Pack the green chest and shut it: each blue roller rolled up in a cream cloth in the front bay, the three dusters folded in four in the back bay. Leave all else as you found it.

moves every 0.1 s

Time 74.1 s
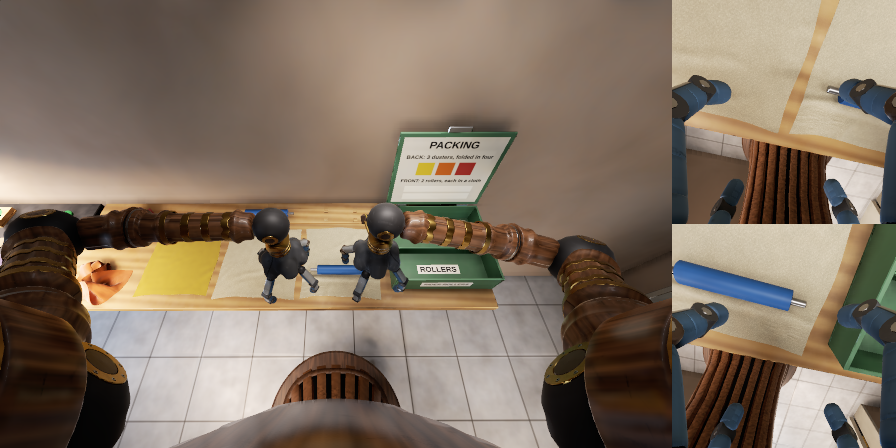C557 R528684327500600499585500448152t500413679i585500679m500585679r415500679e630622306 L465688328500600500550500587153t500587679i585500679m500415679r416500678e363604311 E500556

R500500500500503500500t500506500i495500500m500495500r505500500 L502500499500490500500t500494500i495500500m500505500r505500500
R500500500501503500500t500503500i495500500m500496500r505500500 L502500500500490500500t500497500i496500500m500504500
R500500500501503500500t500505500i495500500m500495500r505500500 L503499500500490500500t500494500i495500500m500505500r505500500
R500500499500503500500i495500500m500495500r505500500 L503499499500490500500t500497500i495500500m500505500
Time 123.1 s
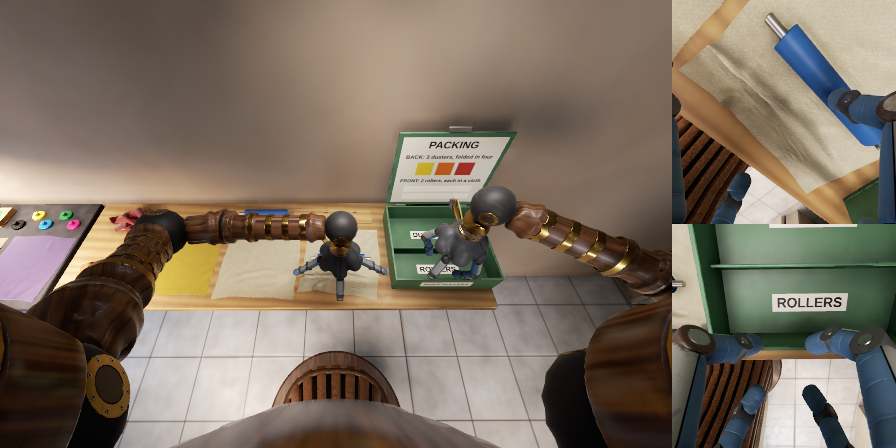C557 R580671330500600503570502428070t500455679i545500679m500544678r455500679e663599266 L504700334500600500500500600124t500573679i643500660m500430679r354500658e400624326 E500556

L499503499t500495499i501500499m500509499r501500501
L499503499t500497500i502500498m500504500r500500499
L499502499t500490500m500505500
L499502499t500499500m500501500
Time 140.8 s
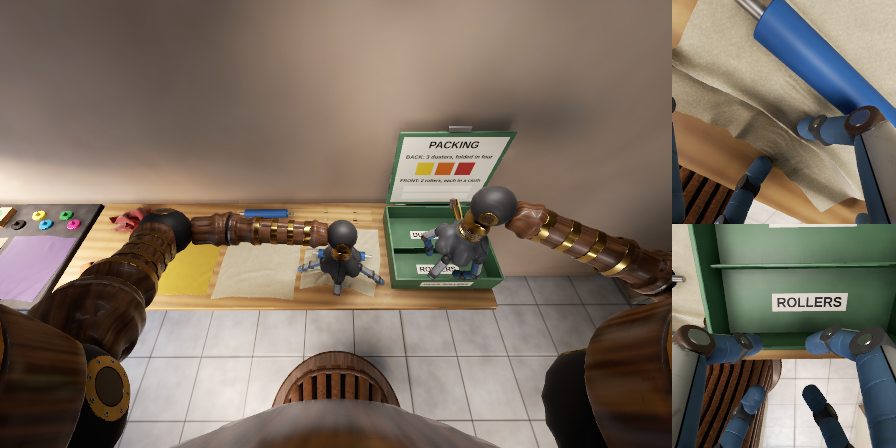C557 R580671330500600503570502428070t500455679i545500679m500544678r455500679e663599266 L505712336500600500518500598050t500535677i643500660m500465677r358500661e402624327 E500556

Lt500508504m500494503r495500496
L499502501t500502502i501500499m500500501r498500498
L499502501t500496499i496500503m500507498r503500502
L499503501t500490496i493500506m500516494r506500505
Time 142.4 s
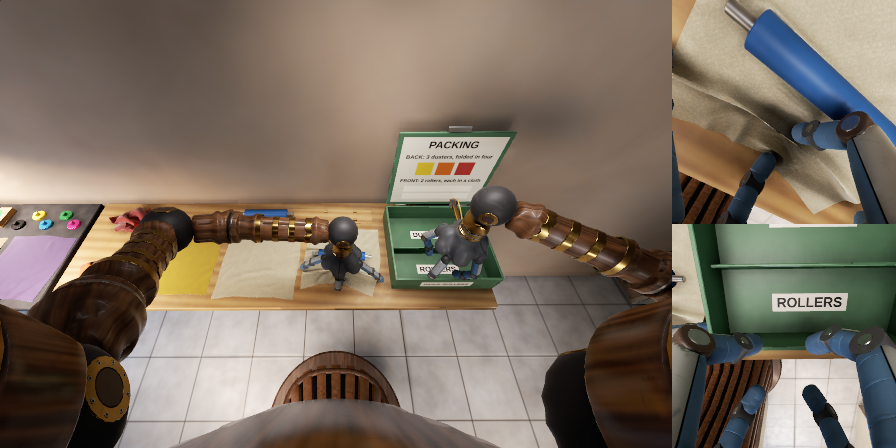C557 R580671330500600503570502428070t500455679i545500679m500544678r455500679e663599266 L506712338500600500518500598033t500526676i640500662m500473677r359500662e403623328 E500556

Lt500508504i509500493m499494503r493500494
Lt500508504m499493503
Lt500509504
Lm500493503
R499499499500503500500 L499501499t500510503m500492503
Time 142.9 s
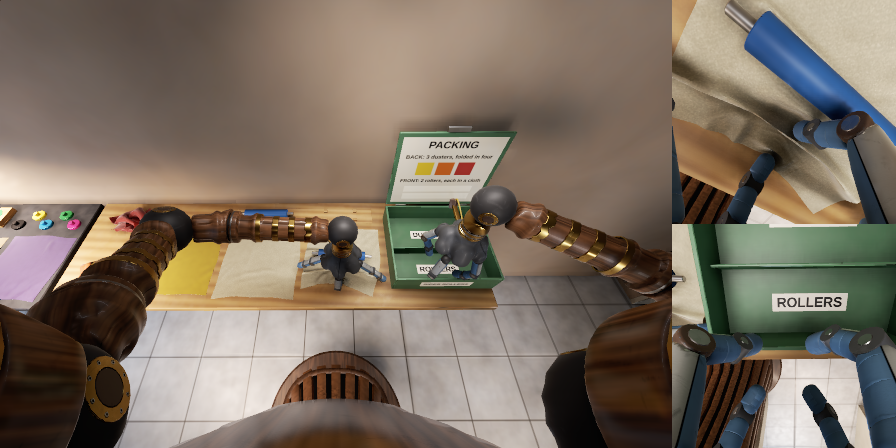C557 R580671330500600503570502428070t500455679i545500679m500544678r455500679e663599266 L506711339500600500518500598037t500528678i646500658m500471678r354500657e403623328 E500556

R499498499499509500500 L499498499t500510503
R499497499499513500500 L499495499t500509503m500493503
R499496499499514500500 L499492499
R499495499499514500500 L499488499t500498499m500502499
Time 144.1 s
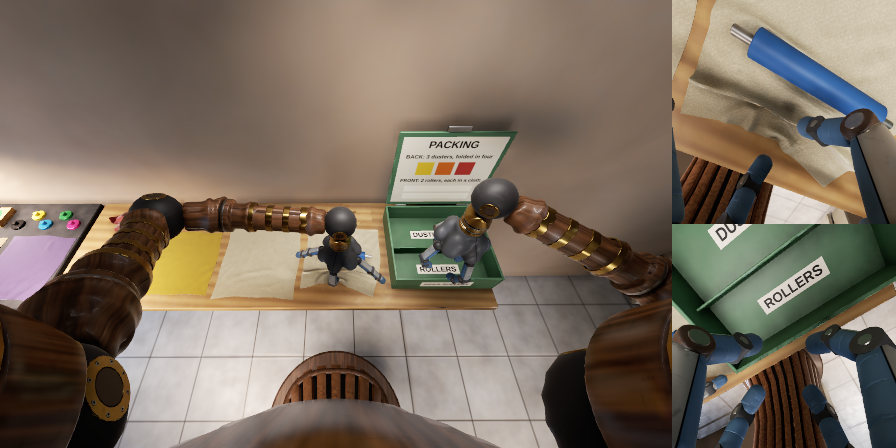C557 R579668330499600500518500402070t500455679i545500679m500544678r455500679e661605266 L503700338500600500535500594047t500533679i646500658m500467679r354500657e400615332 E500556

R495497495500512499500 L484492496500514500500
R493498495500512500500 L482491495500513500500
R493498494500512500500e498504503 L481491495499513500500
R492498494500513500500e502492508 L480492494499514500500
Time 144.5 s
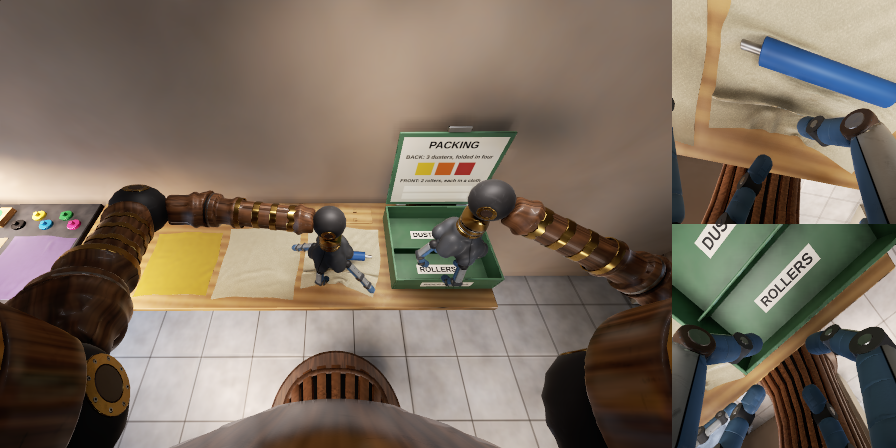C557 R577667328500600500499500400070t500455679i545500679m500544678r455500679e660606267 L496697336500600500554500584047t500533679i646500658m500467679r354500657e393609332 E500556

R492498494500513500500e502490509 L479492494500514500500
R492498494500512500500 L478493495500513500500
R492497494500512500500 L478493494500513500500
R493497494500512500500e497503505 L478493494500514500500
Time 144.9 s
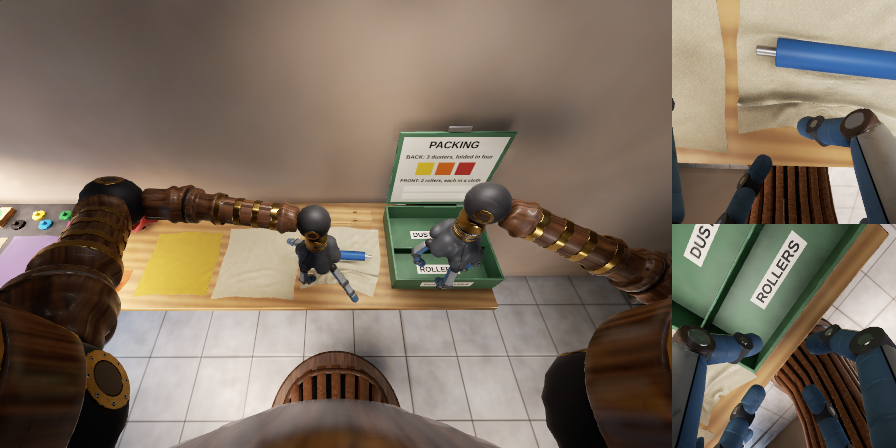C557 R574666326500600500480500402070t500455679i545500679m500544678r455500679e660605268 L487694334500600500570499571047t500533679i646500657m500467679r354500657e385601331 E500556

R493498494500513500500e501492509 L479494494500514500500
R493499494500513500500e501491509 L481495495499514500500
R493499495500512500500 L482496495499513501500
R494499496500512500500 L484496495500513500500
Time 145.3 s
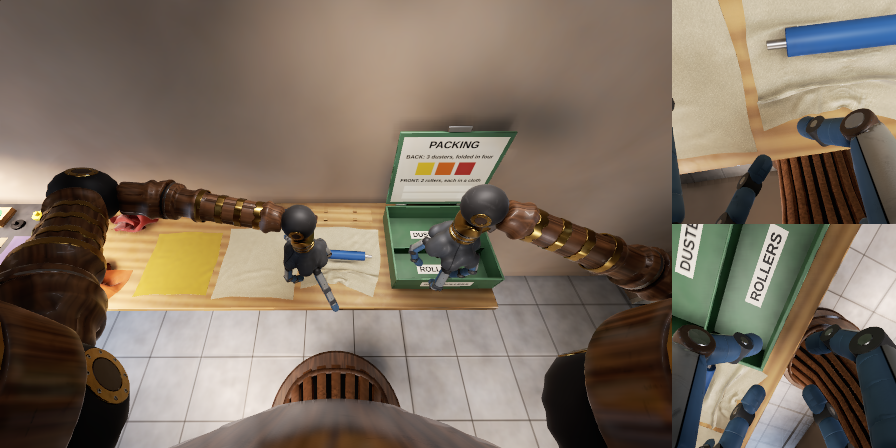C557 R571666324500600500461500408070t500455679i545500679m500544678r455500679e661603271 L479692332500600500584500555047t500533679i646500657m500467679r354500657e378594330 E500556

R495499496500512500500 L487497496500514500500
R497499496500509500500 L490498497500511500500
R498499498500505500500
hold
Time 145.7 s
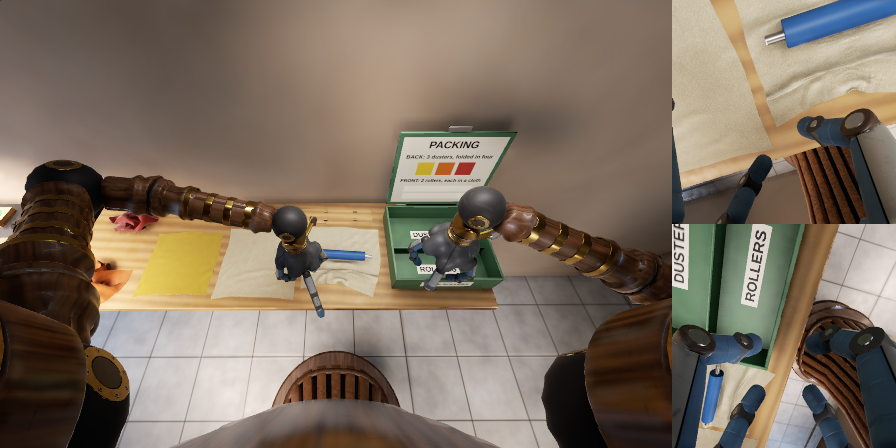C557 R570666323500600500449500414070t500455679i545500679m500544678r455500679e659606270 L475691331500600500591500541047t500533679i646500657m500467679r354500657e375590329 E500556

hold
hold
hold
Rm500501501r499500501
Rt500491503i514500503m500510503r485500504
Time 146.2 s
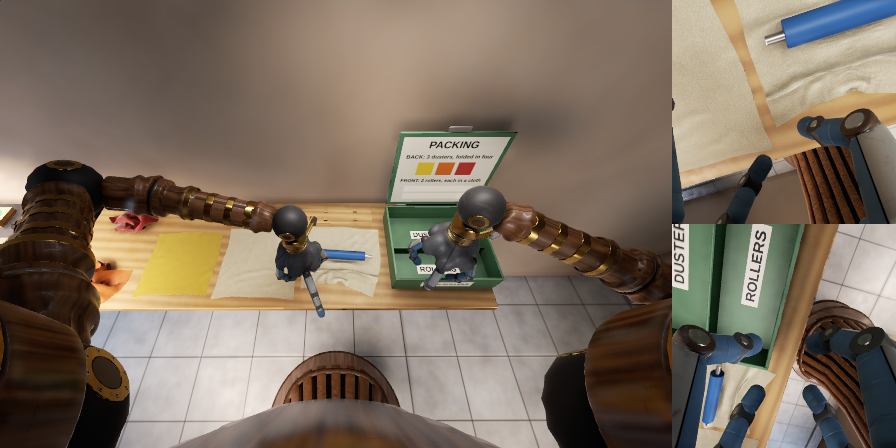C557 R570666323500600500449500414071t500455679i545500679m500545679r454500679e659606271 L475691331500600500591500542047t500533679i646500657m500467679r354500657e375590329 E500556

Rt500472506i547500505m500530506r461500506
Rt500452504i576500493m500551503r428500495
Rt500448497i582500478m500553497r426500483
Rt500466495i558500474m500538494r447500481
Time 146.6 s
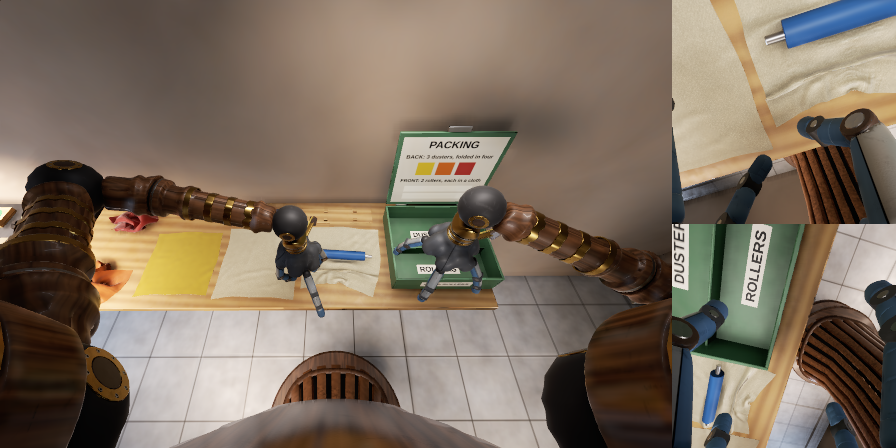C557 R570666323500600500449500414177t500402682i628500671m500598682r380500675e659606271 L475691331500600500591500542047t500533679i646500657m500467679r354500657e375590329 E500556

Rt500481496r474500486
Rt500492498i509500493m500507498r484500489
Rt500495498i505500496r487500490
Rt500498499
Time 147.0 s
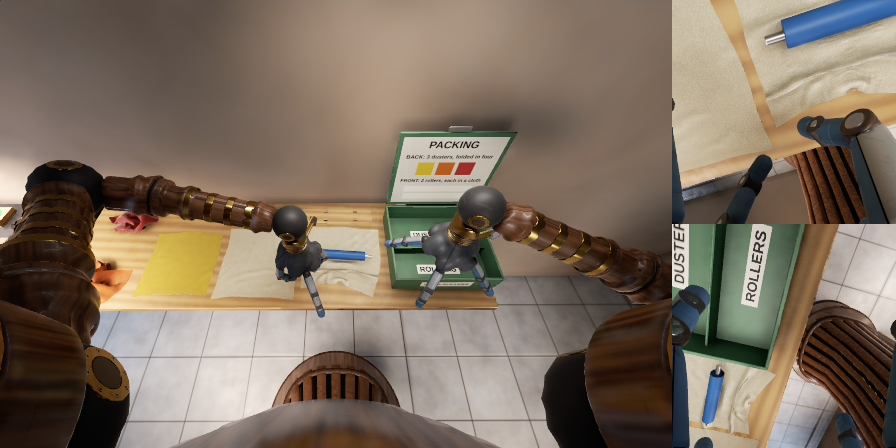C557 R570666323500600500449500414195t500389679i644500659m500610679r356500660e659606271 L475691331500600500591500542047t500533679i646500657m500467679r354500657e375590329 E500556

Rt500503500m500497500
R497500499500502500500i502500498e500496506
R495500499500503500500t500504501i502500498e500493510
R494499500500504500500m500499500e498497510
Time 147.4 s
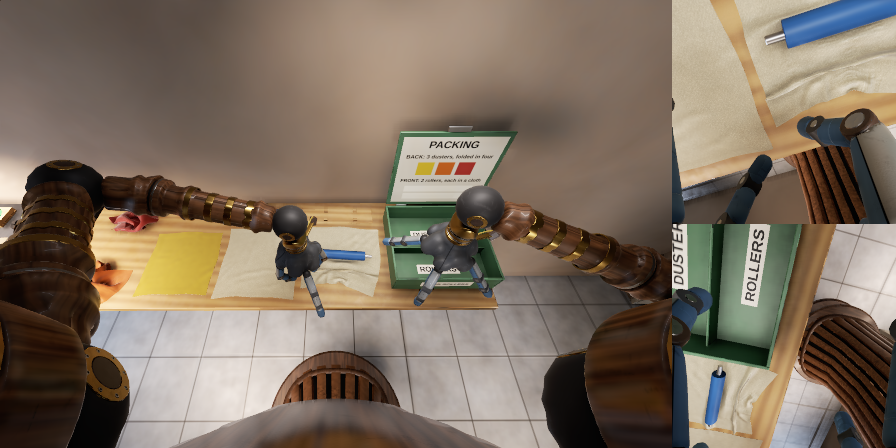C557 R569666323500600500446500416194t500393679i644500659m500607679r354500657e659604272 L475691331500600500591500542047t500533679i646500657m500467679r354500657e375590329 E500556

R493499500500504500500t500506502i499500500m500492503r503500502
R492500500500504500500t500504500i502500498m500496500r501500500
R492500499500504500500t500503499m500497499
R492500499500504500500t500501498m500500498r498500498e496500510
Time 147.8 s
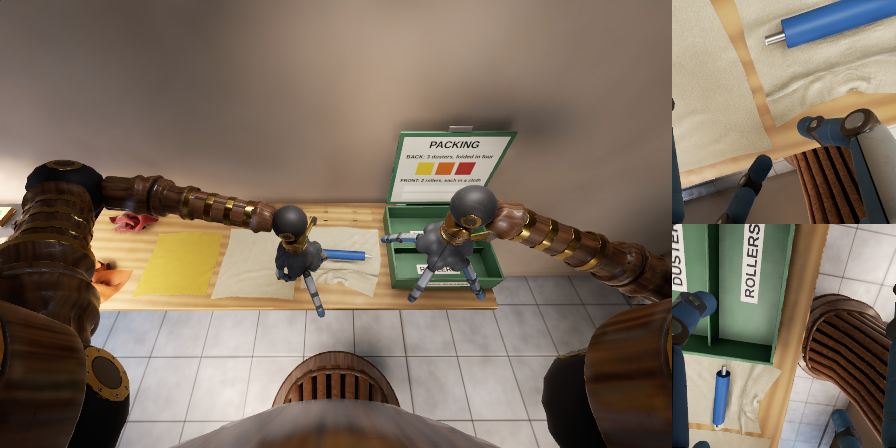C557 R566666323500600500441500419185t500397679i642500661m500601680r355500658e658606275 L475691331500600500591500542047t500533679i646500657m500467679r354500657e375590329 E500556

R492500500500504500500t500502499m500498499e498495512
R492500501500504500500t500503500m500496500e497497512
R492500500500504500500t500504500m500495500e495502510
R491500500500504500500t500504500m500496500e495500511
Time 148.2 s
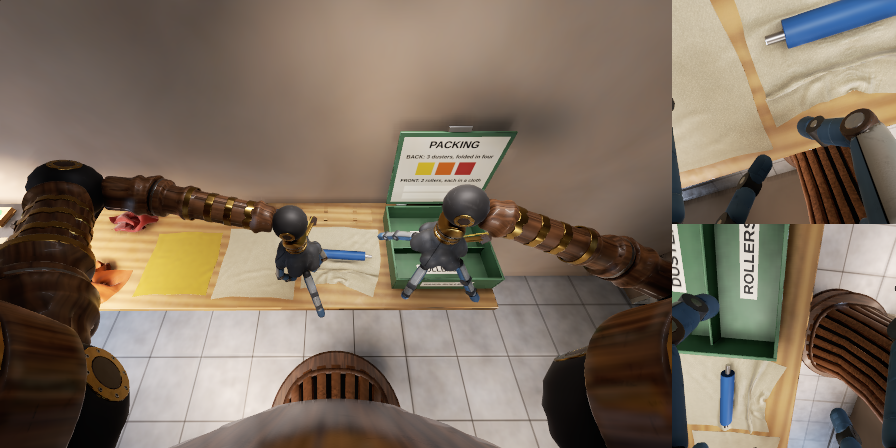C557 R563666324500600499436500423176t500401679i643500660m500597679r354500657e657605280 L475691331500600500591500542047t500533679i646500657m500467679r354500657e375590329 E500556

R490501500500504500500t500506500m500496500e496496513 L500500499e501503500
R490501500500504500500t500503500m500496500e495499512 Le501504500
R490501500500504500500t500504500m500496500 L500500500
R491501500500504500500t500502500m500496500
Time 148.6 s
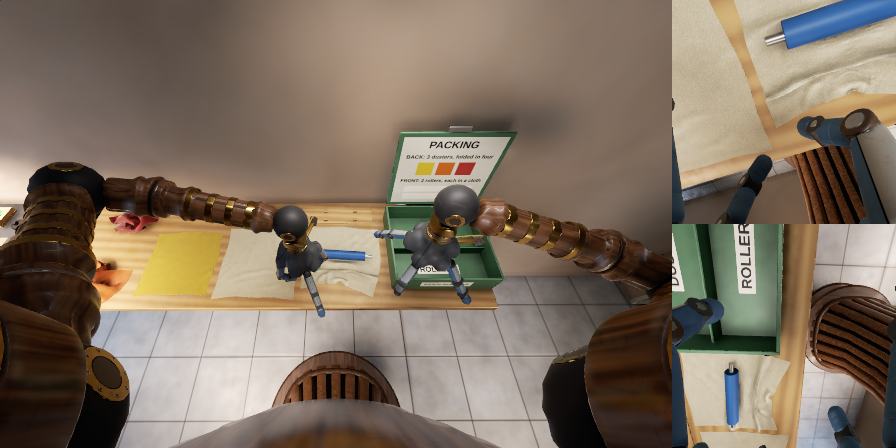C557 R559667324500600499431500428166t500407679i643500660m500593679r354500657e654605284 L475691332500600500591500542047t500533679i646500657m500467679r354500657e376590329 E500556

R490501500501504500500t500505500m500495500
R490501500501504500500t500507500m500495500e494501511
R490501500500504500500t500505500m500495500e495496514 L500500499
R490501501500504500500t500507500m500495500e494498513
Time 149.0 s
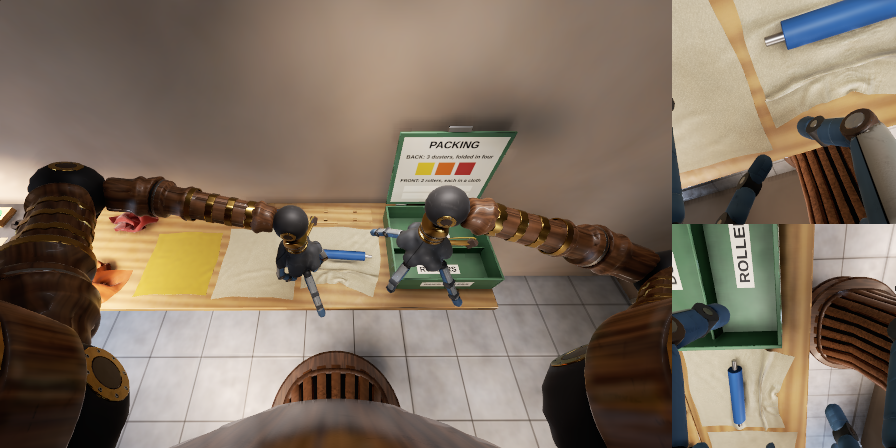C557 R554668325500600500427500432154t500413679i643500660m500587679r354500657e652606289 L476691332500600500591500542047t500533679i646500657m500467679r354500657e376590329 E500556

R490502501500504500500t500503500m500495500 L500500499
R490502500500504500500t500506500m500495500 L500500499
R489502500500504500500t500502500m500495500
R489501500500504500500m500495500e493501512 L500500499
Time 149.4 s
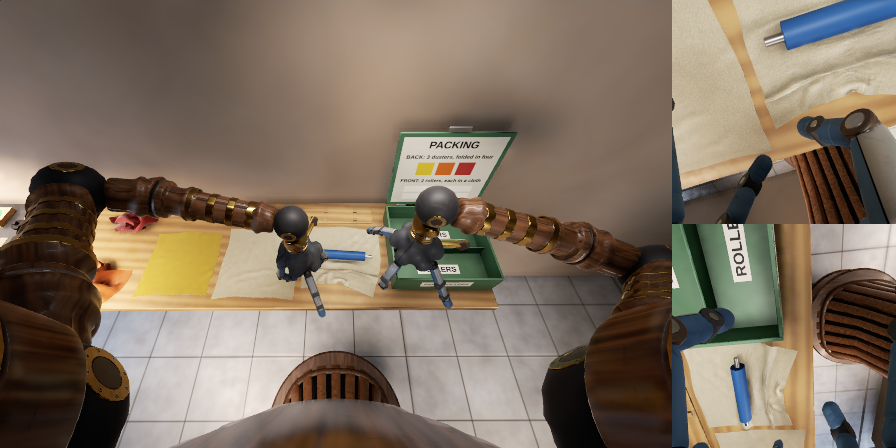C557 R550669326500600500422500437143t500418679i643500660m500581679r354500657e649608293 L476691332500600500591500542047t500533679i646500657m500467679r354500657e376591329 E500556

R489502500500504500500t500503500m500495500e494496514
R490502501500504500500t500502500m500495500 L500500500
R490502501500504500500t500505500m500495500 L501500500
R490502500500504500500t500508500m500495500
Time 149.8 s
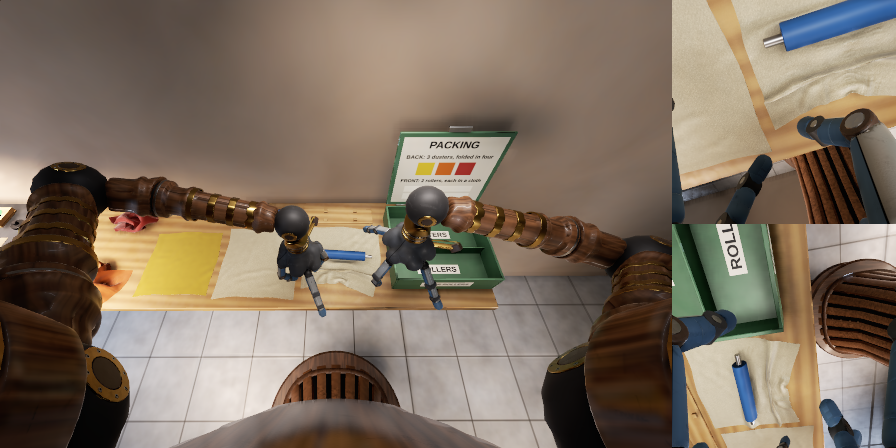C557 R546670326500600499419500442134t500422679i643500660m500576679r354500657e646608298 L476692332500600500591500542047t500533679i646500657m500467679r354500657e376591329 E500556

R490503500501504501500t500505500m500495500 L500500499
R490503501501504500500t500507500m500495500 L500500499
R490503501500504500500t500503500m500495500
R490503500500504500500t500504500m500495500 L500500499
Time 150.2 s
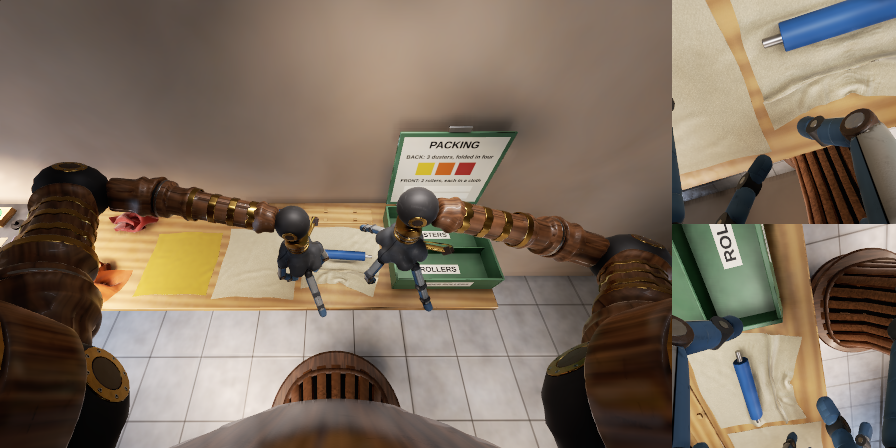C557 R542672327500600500415500447121t500429679i643500660m500570679r354500657e642611300 L476692332500600500591500542047t500533679i646500657m500467679r354500657e377591329 E500556

R490503500500504500500t500505500m500495500 L500501500
R491503500500504500500m500495500
R491503501500504500500t500505500m500495500 L501500499
R491503501500504500500t500505500m500495500 L501500499
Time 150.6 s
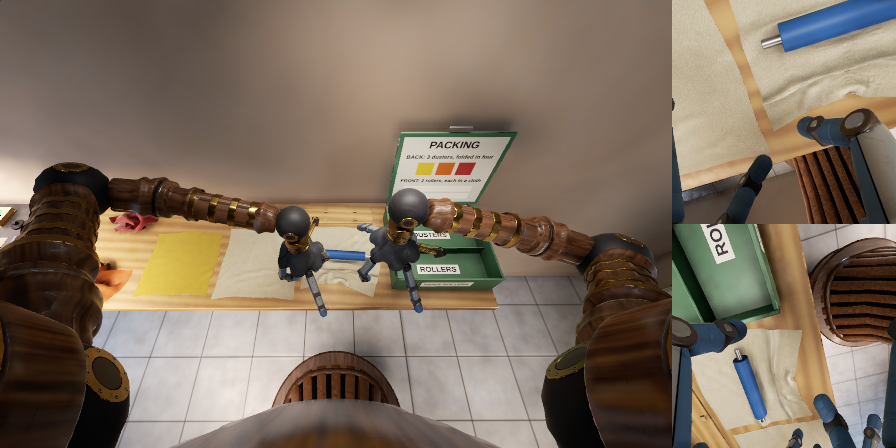C557 R538673328500600499412500453110t500435679i643500660m500564679r354500657e638614303 L477692332500600500591500542047t500533679i646500657m500467679r354500657e377591329 E500556

R491503500501504500500t500505500m500495500
R492503500501504500500t500505500m500495500 L500500500
R492504500500504500500t500505500m500495500 L501500499
R492504500500504500500t500505500m500495500 L501501499
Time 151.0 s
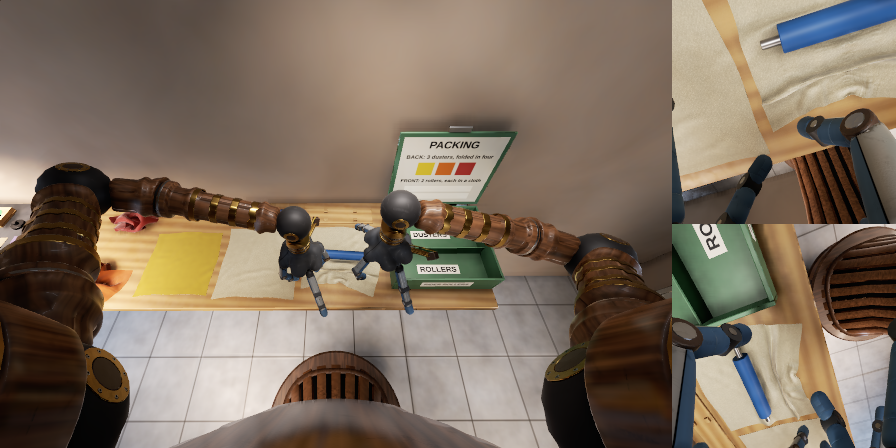C557 R534675328500600499409500458098t500441679i643500660m500559679r354500657e635617305 L477693332500600500591500542047t500533679i646500657m500467679r354500657e377592330 E500556

R493504501500504500500t500505500m500495500
R493504501500504500500t500505500m500495500 L501500500
R493504500500504500500t500503499m500495499r501500501 L501500500
R494504500501504500500t500508498i499500500m500488497r503500503 L501501499
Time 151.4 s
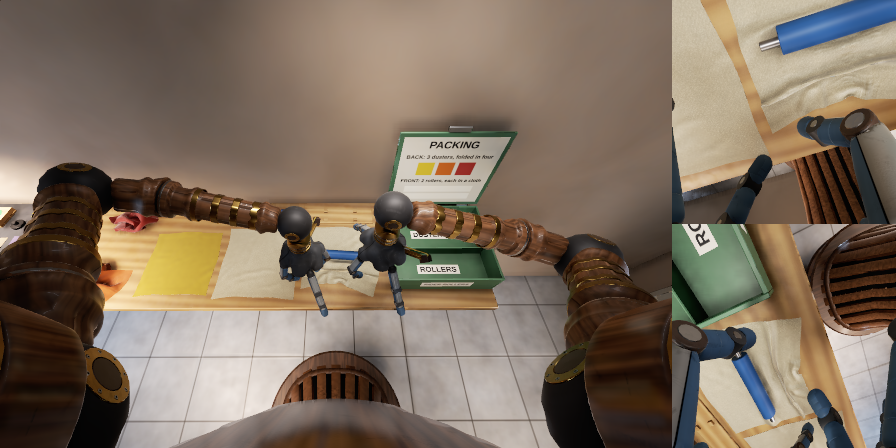C557 R531677329500600499407500464086t500447678i643500660m500553678r355500658e631620306 L478693332500600500591500542047t500533679i646500657m500467679r354500657e378592330 E500556

R495505500501504500500t500504500i503500497m500496500r499500500 L501501499
R495506500500503500500t500503501m500497501 L501501499
R494508500500502501500t500502501m500498501r499500499 L501502500
R494512500t500504501 L501504500
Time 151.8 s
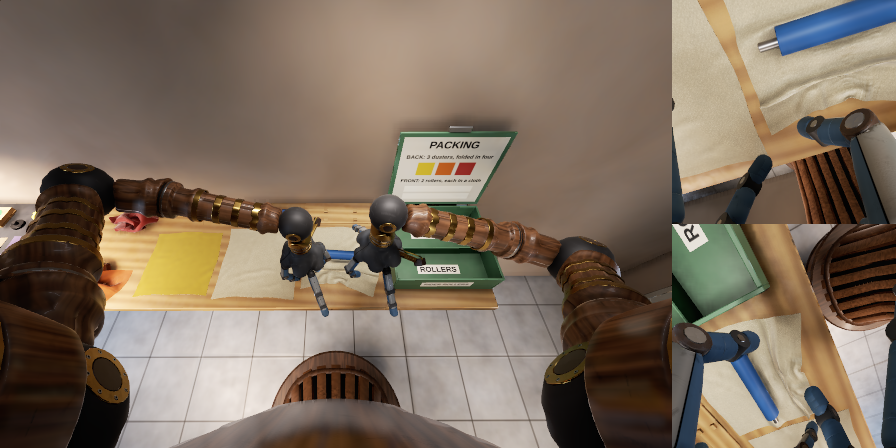C557 R529681330500600500405500468076t500452679i642500661m500547679r354500658e629622306 L478694333500600500591500542047t500533679i646500657m500467679r354500657e378593330 E500556

R495515500500501500500t500502499i504500497m500497499r501500501 L502506499
R495517500500502500500t500507498i501500499m500490497r505500504 L503507499
R494519500t500504500i503500497m500496501r499500500 L503507500
R495521500501502500500r499500499 L502508500
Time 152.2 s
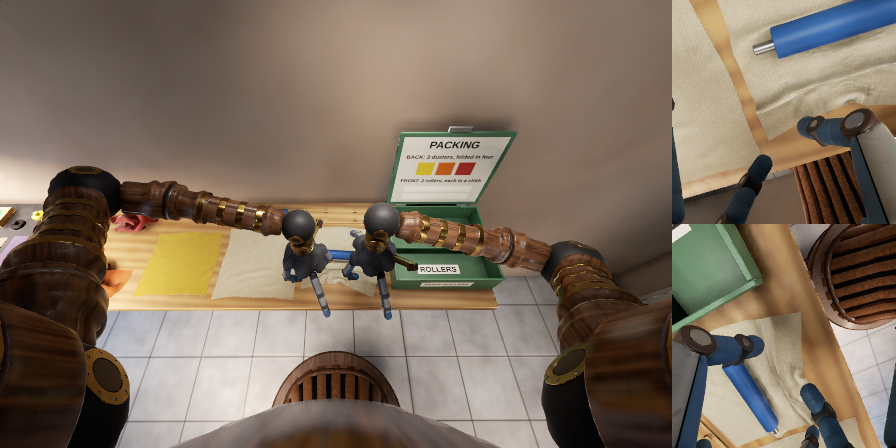C557 R526689330500600499405500470064t500458678i644500659m500541678r356500659e627625305 L479697333500600500591500542047t500533679i646500657m500467679r354500657e380594330 E500556

R495522501501502500500t500502501m500499502 L502509499
R495522500500502500500t500504500m500496500 L502510499
R496521500t500502500m500497499 L502510500
R497520499500501500500t500506498i496500503m500490496r504500503 L502509500
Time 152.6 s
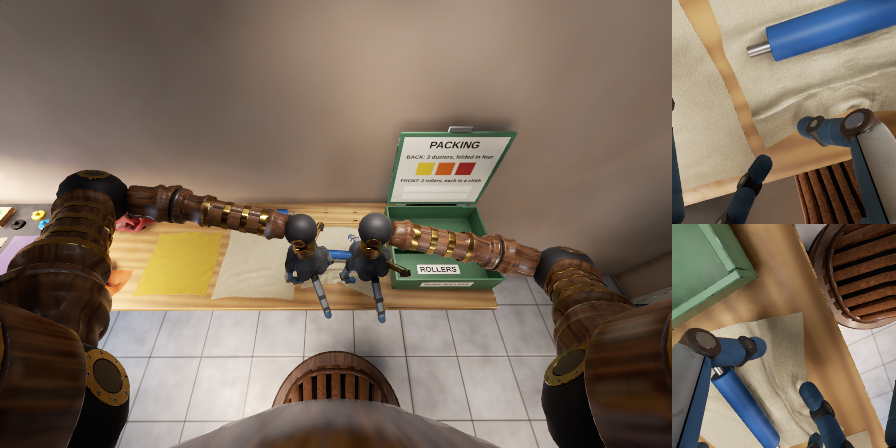C557 R525699331500600499404500472058t500461679i645500658m500539678r354500658e625629304 L480702333500600500591500542047t500533679i646500657m500467679r354500657e382597330 E500556

R498518499501502500500t500504500i501500500m500496500r499500500 L502509500
R498516499r499500499 L501509499
R499513499500501500500t500502501m500500502 L500508499
R500511499500501500500t500500501 L500508499
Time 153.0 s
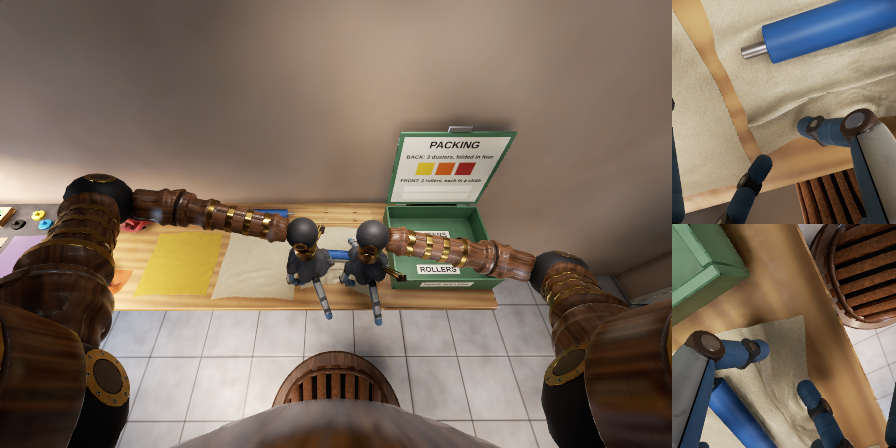C557 R524706331500600499403500475050t500465679i646500658m500535679r355500658e624632302 L480706333500600500591500542047t500533679i646500657m500467679r354500657e383599330 E500556

R500510500t500505498i497500503m500492497r503500503 L500508499
R500509499t500501500i501500500m500499500r499500500 L501508499
R500508499t500506498i497500503m500492497r503500503 L501507499
R500507499t500499501i501500499m500502501r499500499 L500507499
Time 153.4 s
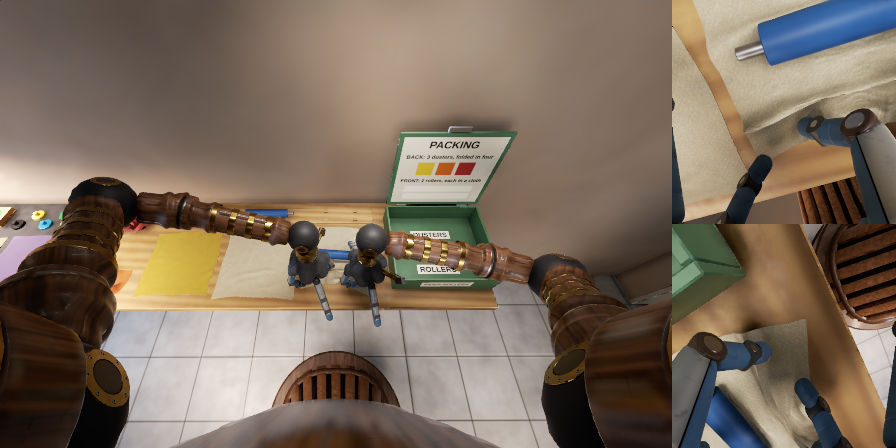C557 R524710331500600500403500475041t500469678i644500659m500529677r356500660e623633301 L481710333500600500591500542047t500533679i646500657m500467679r354500657e383601330 E500556

R499506499t500503499i499500500m500496499r501500500 L499507499
R499505499t500498501i502500498m500504502r497500497 L499506499
R500503499i504500497r495500496 L500504499
R500502499t500497502i503500497r495500496
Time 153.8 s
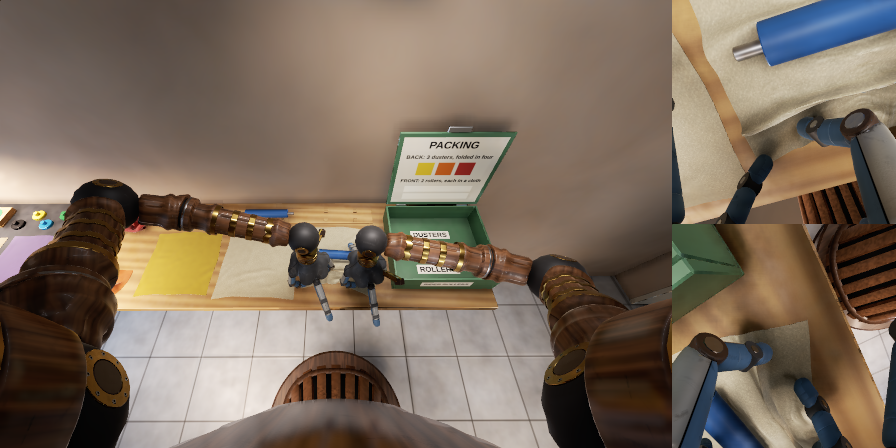C557 R524712331500600500403500475041t500469677i644500659m500530677r356500659e623633301 L481711334500600500591500542045t500533679i646500657m500468678r354500657e384603330 E500556

Ri503500497m500504502r496500496
Rm500505502r499500499
Rt500496502r499500499 L499504499m500498501
Rt500497502m500503502r498500498 Lm500499500
Rt500502500i499500501m500496499r499500499 Lt500496498i499500501m500506498r502500502
Rt500506498i492500506m500490496r503500502 Lt500491496i495500504m500513495r507500506
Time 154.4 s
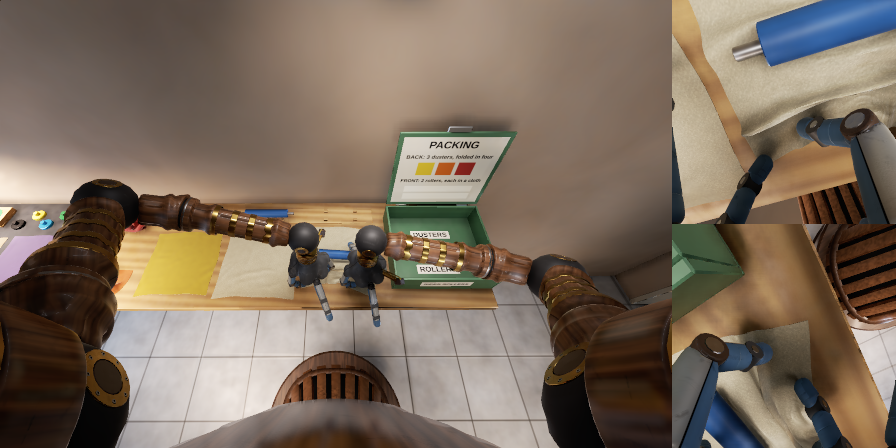C557 R524711331501600500403500475041t500470678i646500658m500530678r357500660e623633301 L481711334501600500591499542043t500532678i646500658m500469678r354500658e384603330 E500556

Rt500509496m500486494r507500505 Lt500486494i491500507m500520491
Rt500506498i492500506m500491497r508500506 Lt500489495i492500507m500517492r508500506
Rt500493503i506500495m500509504r496500497 Lt500495498i492500506m500508496r508500506
Ri507500495r492500493 L500499499t500501502i492500506m500498503r508500506
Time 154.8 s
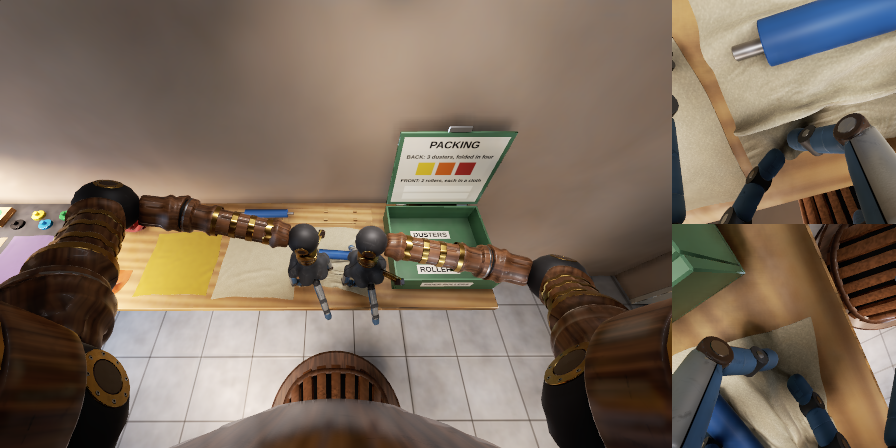C557 R524712331500600500403500475024t500477675i638500663m500520674r365500667e623633301 L481712333500600500591500542010t500518672i637500665m500488669r363500665e384603329 E500556

Rt500491504i507500495r490500492 Lt500505504i492500506m500492506r508500505
Ri503500498r494500495 Li494500504m500492505r507500504
Rm500504502r493500494 Lt500506503i500500499m500492504r500499500
Rt500500501i499500501m500498499r497500497 Lt500506503i508500494m500491504r489500493
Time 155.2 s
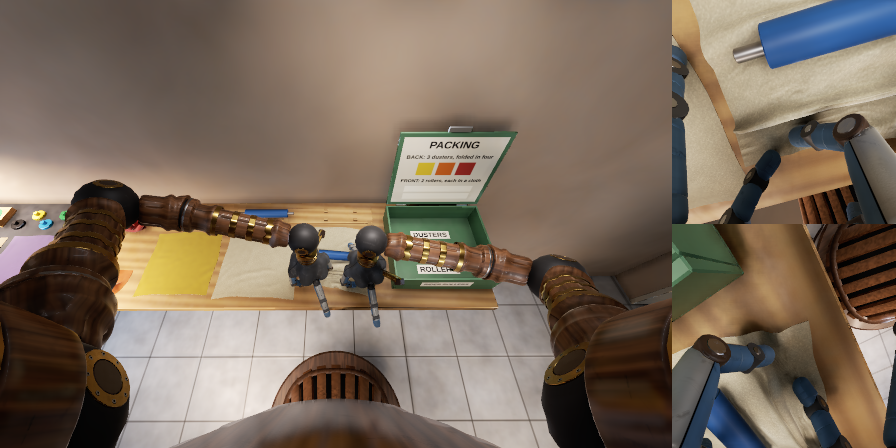C557 R524712331500600500403500475035t500473677i646500658m500528677r357500660e623633301 L481712333500600500591500542021t500521675i629500671m500481675r371500670e384603330 E500556

Rt500503499i495500504m500492497r502500502 Lt500508503i517500487m500490504r483500488
Rt500505498i491500507m500490496r508500507 Lt500509504m500490504r487500490
Ri492500507m500493497 Lt500509504m500489504r493500494
Rt500493503i505500495m500508504r496500496 Lt500510504m500488504
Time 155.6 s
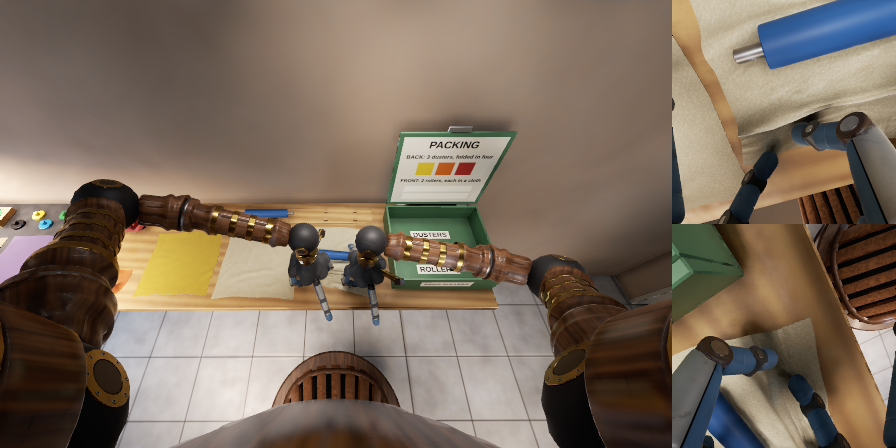C557 R524712331500600500403500475022t500477675i638500664m500519674r362500664e623633301 L481712333500600500591500542029t500525676i645500659m500477676r355500659e384603330 E500556

Rt500492504m500509505 Lt500507503m500493503
Lt500505503
Lt500499500i499500501m500503499r501500501
Rt500500501i499500501m500498500r501500501 Lt500494498i495500504m500509496r505500504
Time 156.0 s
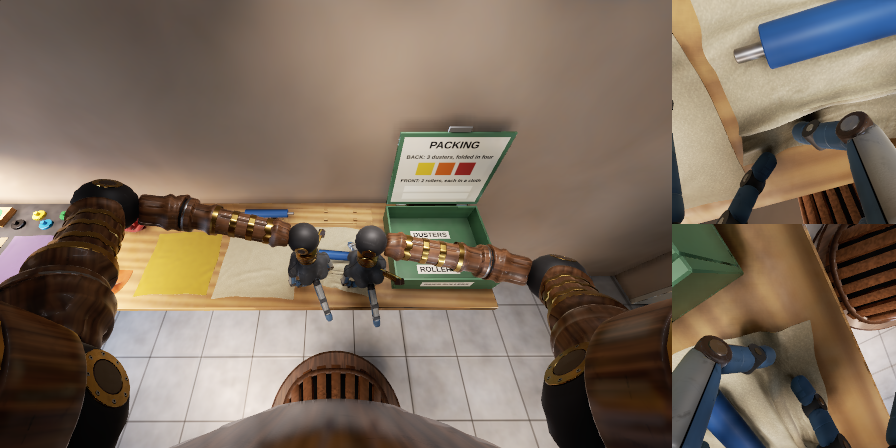C557 R524712331500600500403500475031t500474677i645500658m500525677r355500658e623633301 L481712334501600500591499542031t500526677i645500658m500475676r354500658e384603330 E500556

Rt500503499i496500503m500493497r506500505 Lt500490495i492500507m500516492r508500507
Rt500508496i494500505m500486493r508500506 Lt500487493i492500506m500519489r508500507
Rt500509496i492500506m500486493r508500506 Lt500491496i492500506m500513493r508500506
Rt500495504i503500498m500509505r494500496 Lt500511507i507500494m500484510r493500494
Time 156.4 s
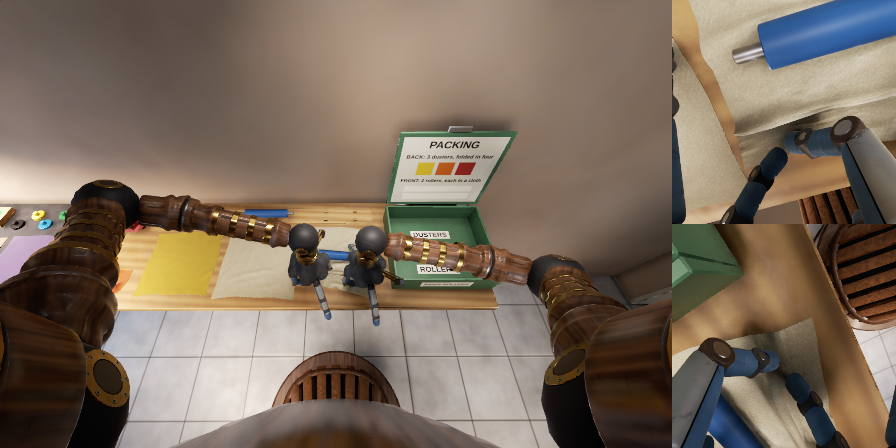C557 R524712331500600500403500475012t500481674i640500662m500513672r362500664e623633301 L481712333500600500591500542000t500513670i636500666m500493667r363500666e384603329 E500556

Ri506500495m500514507r493500495 Lm500479512r492500493
Rt500493505i507500495m500513507r493500494 Lt500511507m500483510r491500492
Rt500494504r497500498 Lm500492504
Rt500496502m500503502 Lm500495504
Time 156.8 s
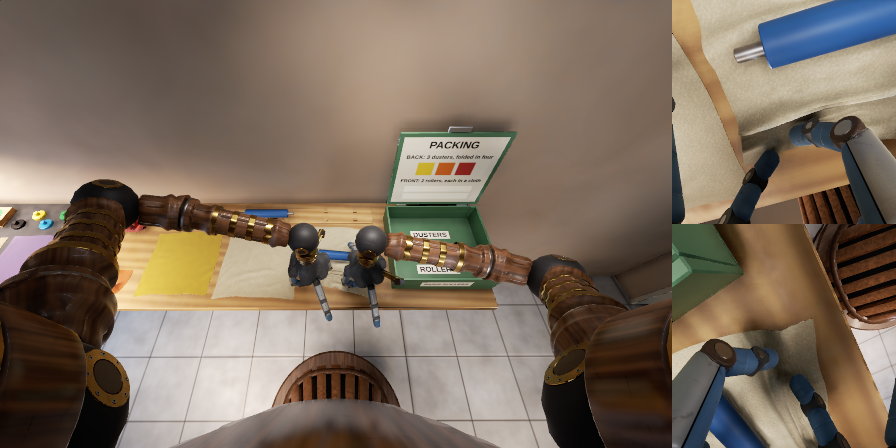C557 R524712331500600500403500475025t500478677i647500657m500523677r355500658e623633301 L481712334501600500591499542023t500521677i645500658m500479676r355500658e384603330 E500556

Rt500501500i498500502m500497499r501500501 Lt500505502m500494504
Rt500505498i495500504m500491496r507500506 Lt500505502m500494504
Rt500510495i492500507m500484492r507500506 Lt500505502m500494504
Rt500513493i492500507m500480489r508500506 Lt500502502m500497503
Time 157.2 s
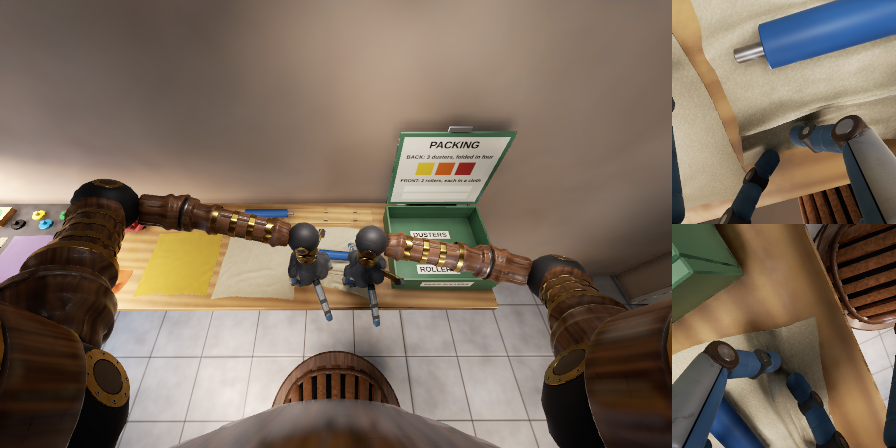C557 R524712331500600500403500475012t500483675i642500661m500515674r359500662e623633301 L481711333500600500591500542023t500522677i645500658m500479677r355500658e384603330 E500556

Rt500512494i492500506m500484490r508500506 Lt500497499i499500501m500506498r502500502
Rt500490506i506500494m500514508r493500494 Lt500489495i496500504m500517491r506500505
Ri508500493m500517510 Lt500484491i491500507m500523485r508500506
Ri510500492m500515509 Lt500489494i491500507m500516490r508500506
